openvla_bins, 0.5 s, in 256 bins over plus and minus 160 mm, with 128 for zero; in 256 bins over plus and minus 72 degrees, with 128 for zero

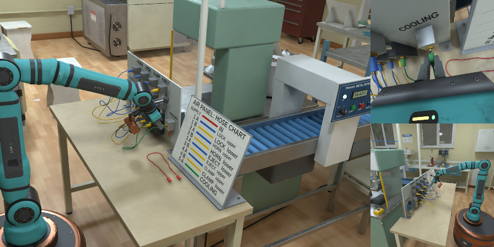R -119 11 1903, 31 61 73, 48 56 -68, 12. Camera 984, 5 -90 -44

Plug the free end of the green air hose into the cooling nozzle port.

138 127 135 130 130 125 0
